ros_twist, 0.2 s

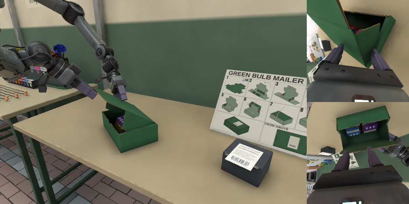R 348 -88 241, 67 13 -73, -18 98 1, 53. L 480 70 126, 12 -65 -75, -14 73 -66, 83. Base. Camera 373 -795 458, 28 89 -37, 95 -31 -3

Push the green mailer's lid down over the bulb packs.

right_twist: {linear: {x: 0.064, y: 0.105, z: 0.056}, angular: {x: -0.10, y: 0.48, z: 0.04}}
right_gripper: {position: 0.090}
left_twist: {linear: {x: 0.000, y: 0.000, z: 0.000}, angular: {x: 0.00, y: 0.00, z: 0.00}}
left_gripper: {position: 0.084}
cmd_vel: {linear: {x: 0.000, y: 0.000}, angular: {z: 0.00}}
